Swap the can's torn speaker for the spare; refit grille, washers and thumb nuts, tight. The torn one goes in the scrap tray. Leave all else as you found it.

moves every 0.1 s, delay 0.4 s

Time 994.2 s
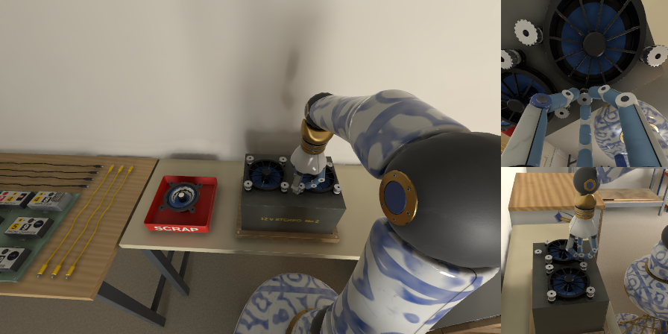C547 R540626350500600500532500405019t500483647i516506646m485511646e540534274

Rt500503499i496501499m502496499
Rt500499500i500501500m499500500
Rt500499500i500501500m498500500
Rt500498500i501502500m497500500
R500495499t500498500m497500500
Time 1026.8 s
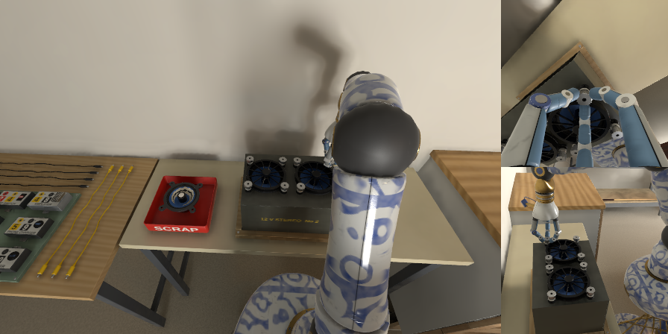C547 R569626376500600500525500403019t500482646i515508646m485509646e540545302

hold
Rt500505498i492498497m506494497
Rt500502499i497499499m503498499
R499499500500498500500t500499500i501500500m500501500
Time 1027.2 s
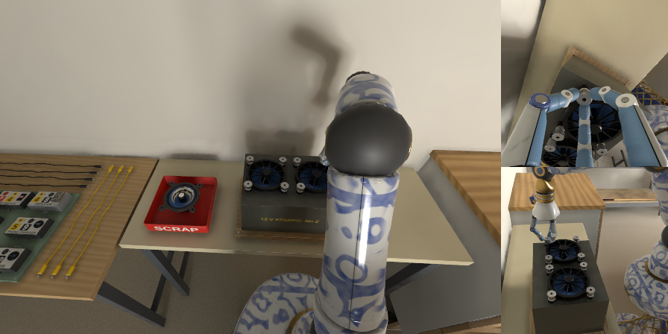C547 R569626376500600500494500400019t500482646i515509646m484509646e538545303

R500498500500490500500t500499500i501500500m499501500
R500498500500479500500t500498500i501501500
R500499499500463500500i501501499m498501499
R500499499500448500500t500498499i502501499
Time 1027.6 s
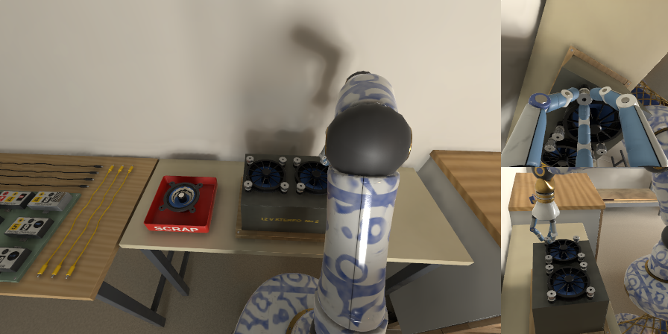C547 R569626376500600500495500400021t500481646i516509647m483509647e538545303

R500500500500440500500t500499500
R500500500501439500500t500499500m499501500
R500500500501438500500i501501500
R500499500500438500500t500499500
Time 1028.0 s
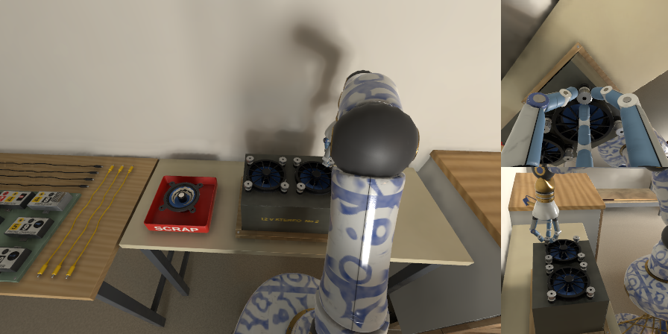C547 R569625375500600500535500406025t500479646i517510646m482510646e540544302

R500499500500439500500
R500500500500439500500
R500500499500439500500
R500500500500439500500i501500500
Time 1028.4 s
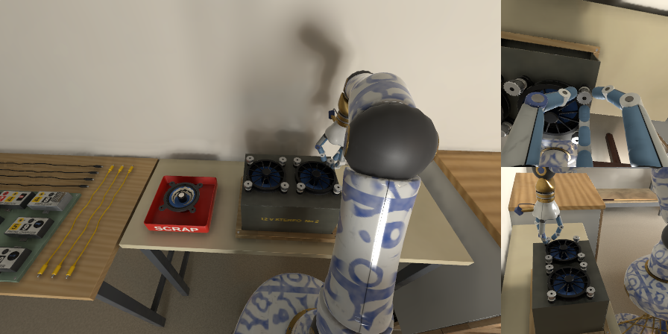C547 R569625376500600500595500469028t500478646i519511646m481511646e543544301

R500500500500438500500
R500499500500438500500
R500499500500439500500
R500500500500439500500
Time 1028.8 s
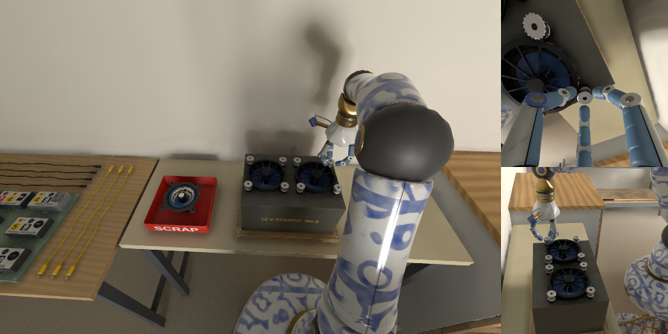C547 R569625375500600500584500555029t500477646i519512646m481511646e547543300

R501500500500438500500
R500500500500438500500
R500500500500439500500
R500500500500439500500
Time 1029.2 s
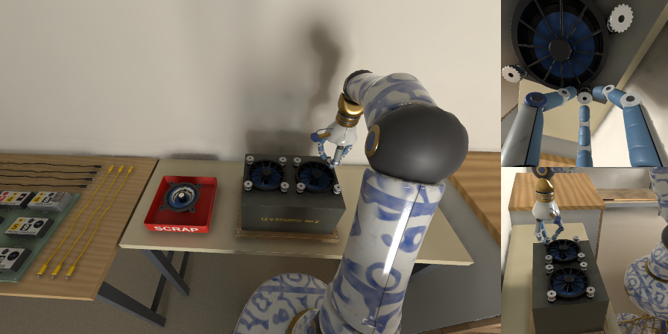C547 R569625376500600500510500600029t500477646i520512646m481511646e550543299

R501500500500438500500
R500500500501439500500
R500500500501439500500
R500499499500440500500
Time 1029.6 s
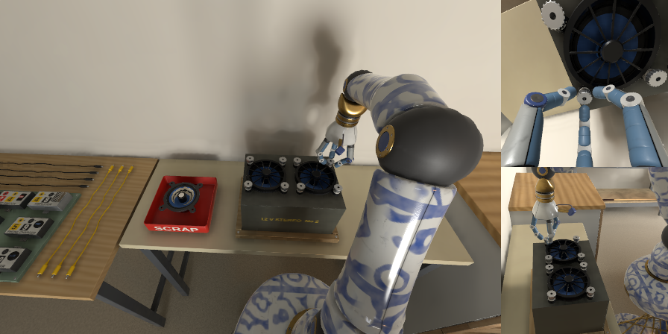C547 R569625376500600500428500569029t500477646i520512646m481511646e554543298

R500500499500447500500
R500500500500457500500
R500500500500475500500
hold
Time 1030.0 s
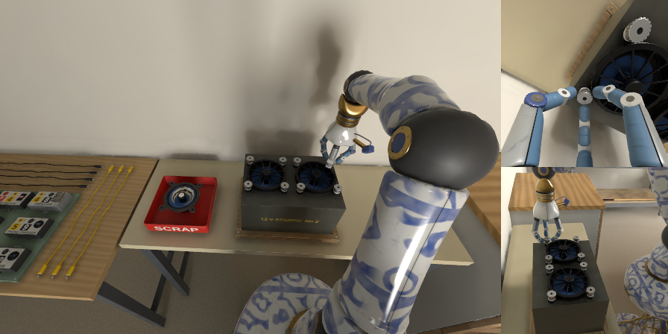C547 R569625376500600500401500487029t500477646i520512646m481511646e557543297

hold
hold
Rt500504500i497498500m503498500
R500501500
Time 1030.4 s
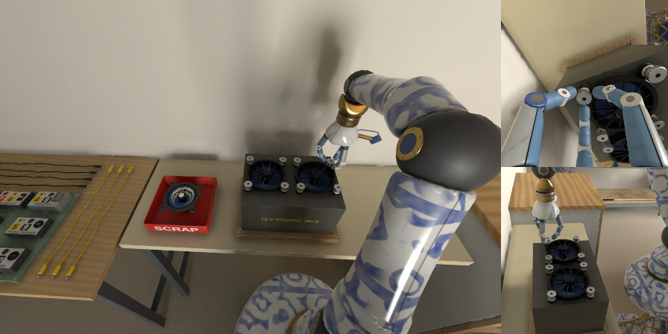C547 R569625375500600500420499440029t500477646i520512646m481511646e560544297

R500502500t500504500m504498500
R500502500500501500500i497498500m499500500
R500501500500502500500t500499500i497498500m499500500
R500500500500503500500i497498500
R500500500500509500500t500502499i499499499m502499499
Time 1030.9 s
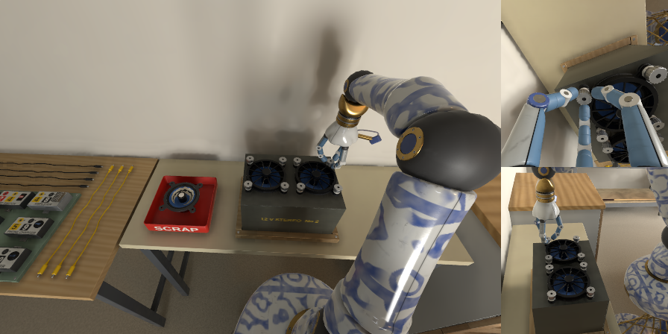C547 R569626376500600500420500440025t500480646i518511646m482510646e560544297

R500500500500519500500t500506498i495497497m507496497
R500500500500535500500
R500500500500550500500i494498497
R500500500500557500500t500505498i492497497m507494497
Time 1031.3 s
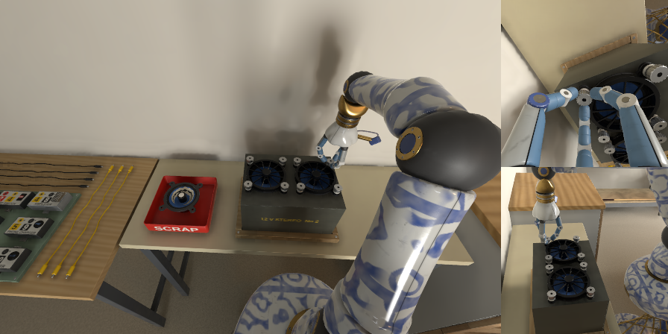C547 R569626376500600500417500444023t500480646i516509647m482510647e560544297

R500499500500558500500t500506498i490497496m508493496
R500499500500559500500t500507497i489496495m510493495
R500499500500559500500t500508496i488495494m511492494
R500499500500558500500t500509496i486495494m512491494
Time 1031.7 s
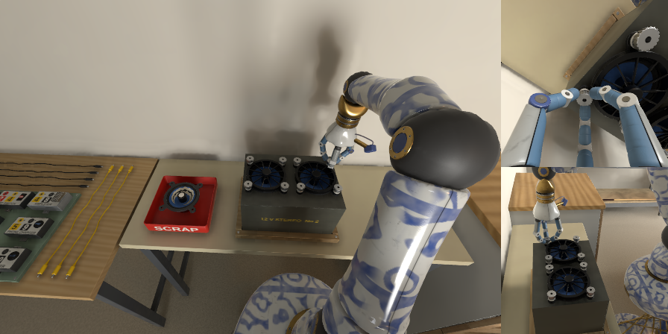C547 R569626376500600500400500497021t500482646i516508646m484511646e558544297

R500499500500559501500
R500499500500559501500
R501500500500558500500i486495493
R501500500499558500500
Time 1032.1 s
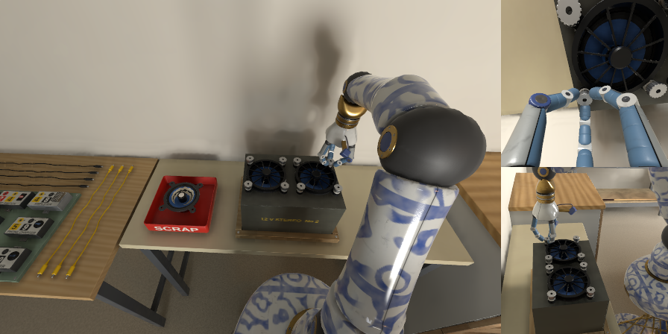C547 R569626375500600500432500573020t500483646i516508646m484510646e554543298

R500499500500559500500
R501499500500559500500
R500499499500559500500
R500500500500558500500
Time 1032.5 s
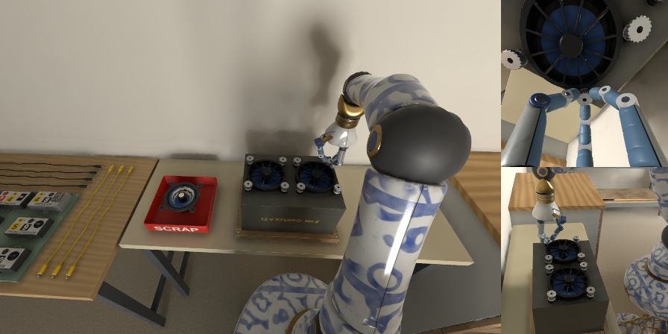C547 R569626376500600500510500599019t500483646i516508646m485510646e551543299

R500500499500557501500
R501499499500551501500
R501499499500542500500
R500499499500525500500
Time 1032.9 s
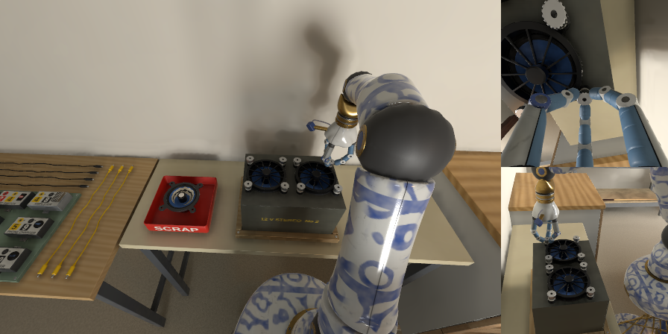C547 R569626376500600500576500565019t500482646i516508646m485510646e547543300

R500500499500510500500
hold
hold
R500499499500518500500
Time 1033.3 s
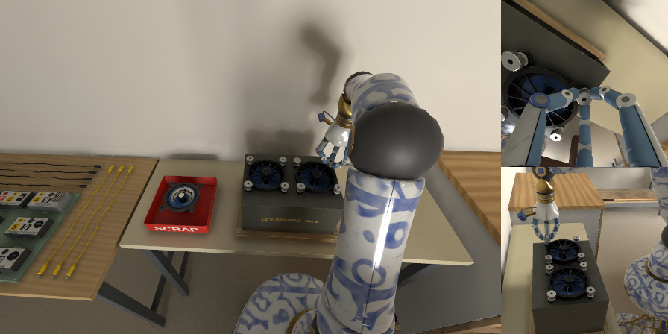C547 R569626376500600500600500498019t500482646i516508646m485510646e545544300

R500499499500539500500
R500499499499552500500
R500499500499556500500
R500500500500555500500
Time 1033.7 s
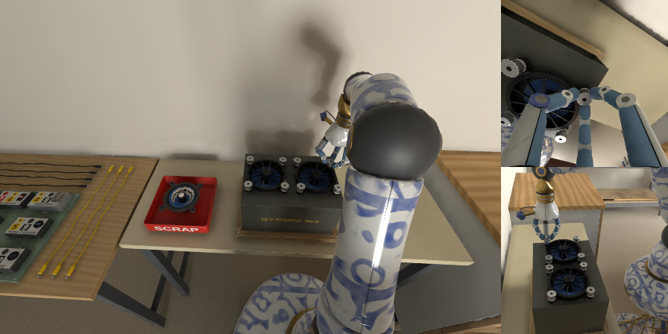C547 R569626376500600500599500489019t500482646i516508646m485510646e544544300

R500499499500551500500i486497494m509490494
R500499499500539500500t501506497i489501496m505492496
R500500500500527500500t501507497i488501496m504491496
R500499500500514500500t501508496i486501495m506490495
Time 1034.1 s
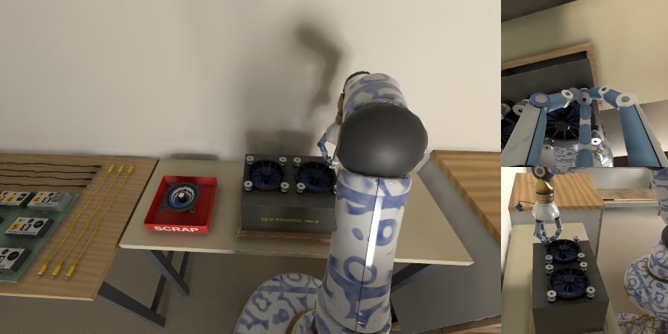C547 R569626376500600499563500422019t500482646i516507646m486510646e542544302

Rt501510495i485500494m507489494
Rt501510495m508488494
Rt501510496i485499494m508487494
Rt501510496
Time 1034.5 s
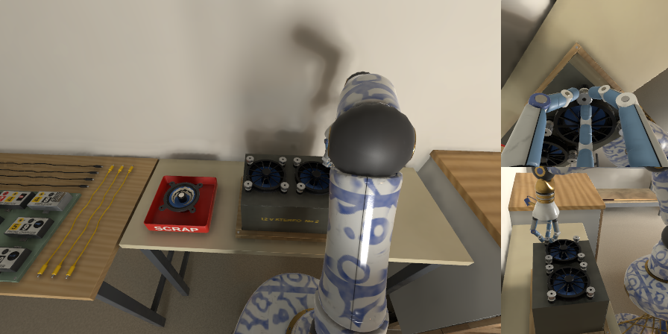C547 R569626376500600500517500401019t500482646i516506646m486511646e539545302

Rt501510496m507487494
R500499499
Rt501510495i484500494m507486494
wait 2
R499499499500515500500
R499499499500528500500
R500499499500522500500
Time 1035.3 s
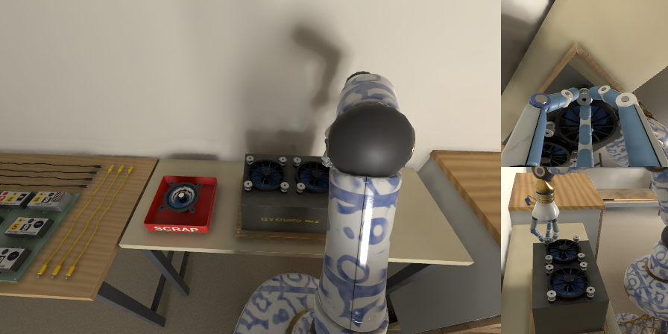C547 R569626376500600500516500401019t500482646i516507646m485510646e539545302

hold
Rt501511495i484501493m507487494
R499499500t501511495i485502494m507486494
Rt501508497i489501496m506490496
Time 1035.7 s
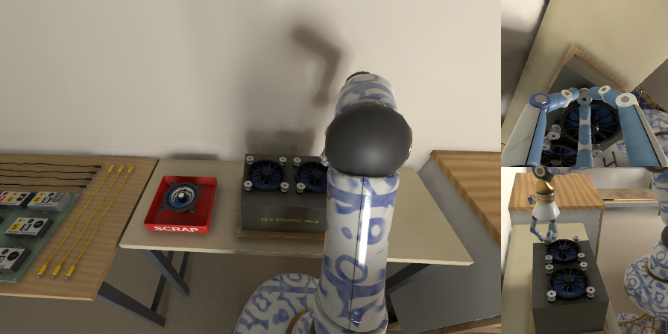C547 R569626375500600500497500400019t500482646i516507646m485510646e538545302

Rt500503499i496500499m502496499
Rt500499500i501500500m499500500
Rt500499500i501501500m499500500
Rt500498500i501502500m498500500
R500494500t500498500i501502500m498501500
R500488499t500496500i501503500m497502500
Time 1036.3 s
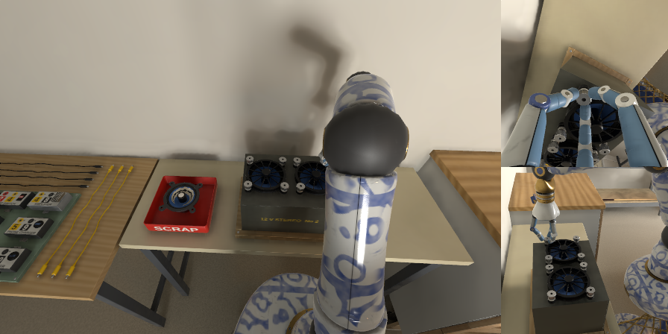C547 R569626375500600500490500401020t500482646i516506646m485511646e537545303

R500485499t500498500m498501500
R500486500t500498500i502503500m498501500
R500491500i502503500m498500500
hold
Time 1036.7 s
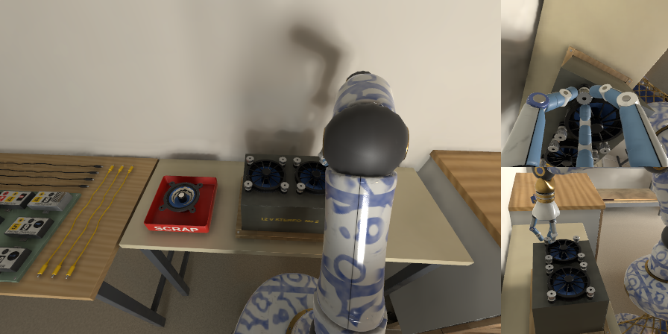C547 R569625376500600500490500401025t500479647i519507646m483511646e537545302

R500499500
Rm499500500
hold
Ri500501500
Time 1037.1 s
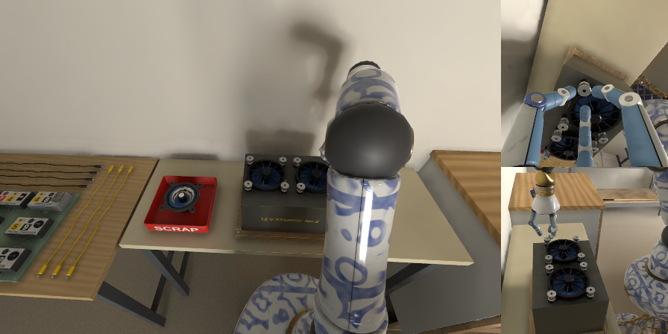C547 R569620375500600500490500401030t500476647i520510646m481513646e538544301

R501500500
hold
hold
R500500500
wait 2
R502495497500492500500t500494500i505503500m495502500
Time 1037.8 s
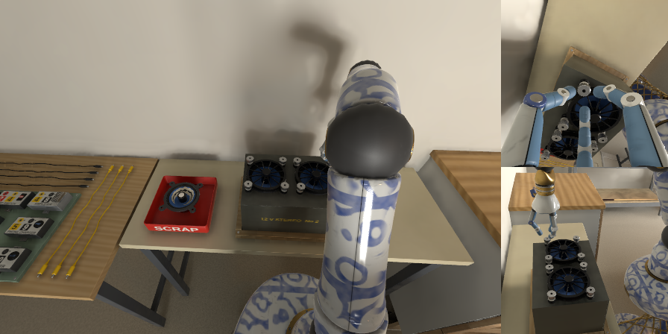C547 R569620375500600500490500401032t500476647i521512646m479513646e538544301

R506488492500483500500t500488500i510505500m490505500
R512478484500469500500t500484500i514508500m486508500
R517470476500457500500t500483500i516509500m484509500
R522467468500450500500t500483500i516509500m484510500
R525471463500447500500t500482500i516509500m484510500
R524481466500448500500i512507500
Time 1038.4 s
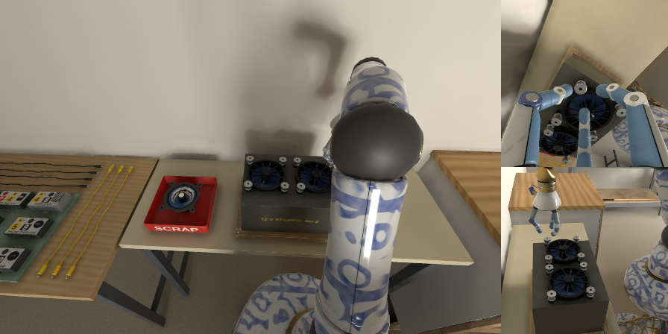C547 R571616373500600500507500400046t500468647i527516647m473515646e539543300

R520489472500451499500
R514496481499462499500m497501500
R508499488499475500500
R504500495499488500500
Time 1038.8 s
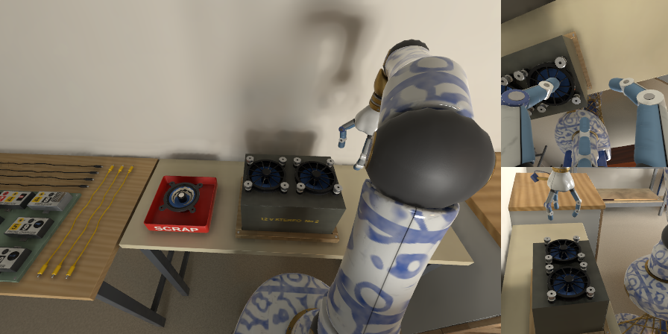C547 R580604360500600501572501430090t500446647i545526647m454527647e544538288

hold
hold
hold
hold
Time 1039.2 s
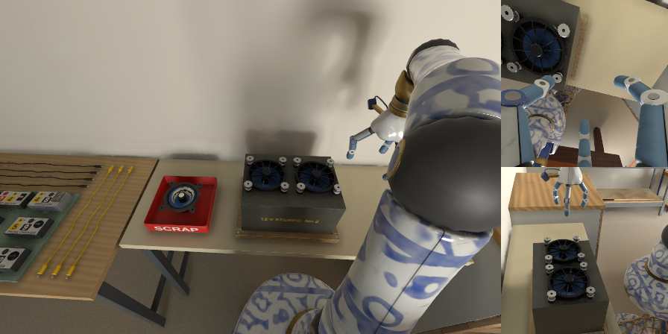C547 R585602352500600500596500472099t500442647i550529647m450529647e546536281

hold
hold
hold
hold
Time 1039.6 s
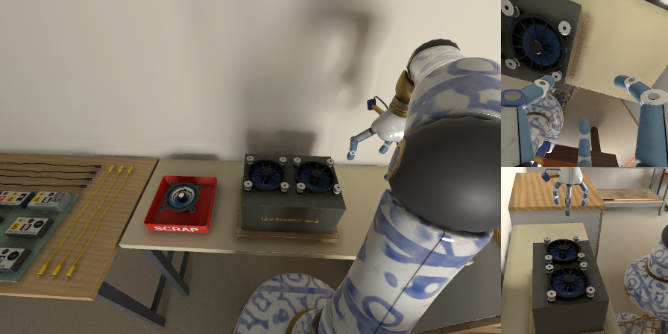C547 R585602352500600500596500473100t500442647i550529647m450529647e546536281

hold
hold
hold
hold
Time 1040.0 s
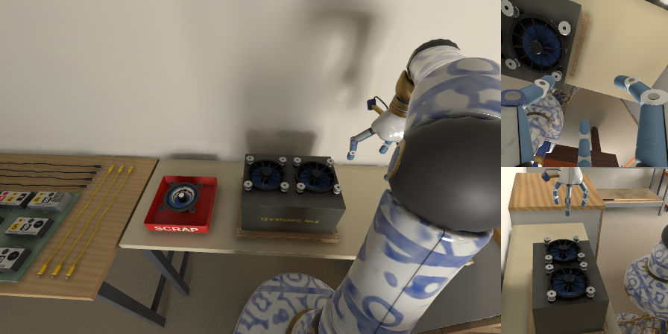C547 R585602352500600500596500473100t500442647i550529647m450529647e546536281

hold
hold
hold
hold
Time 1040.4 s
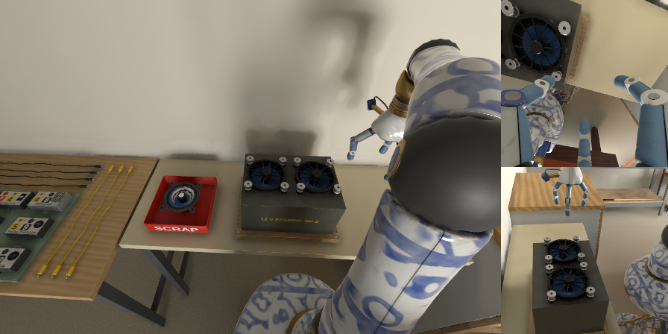C547 R585602352500600500596500473100t500442647i550529647m450529647e546536281

done
